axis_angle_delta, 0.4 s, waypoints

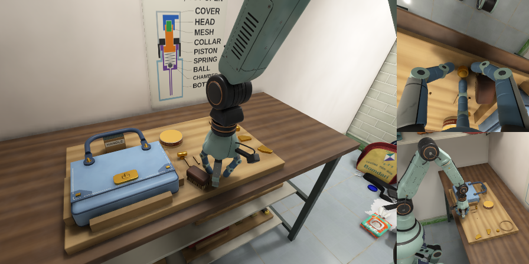R 345 30 47, 0 0 -100, 16 99 0, 36, tips 0 -26 146, 22 13 147, -22 13 146. Base. Camera 12 278 462, 73 -40 -56, -45 -89 4

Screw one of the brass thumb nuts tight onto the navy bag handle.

position: 0.0 0.0 -0.6; rotation: -0.02 -0.97 -0.24 0.1; gripper: 3.6; index: 0.1 0.0 0.0; middle: 0.0 0.0 0.0
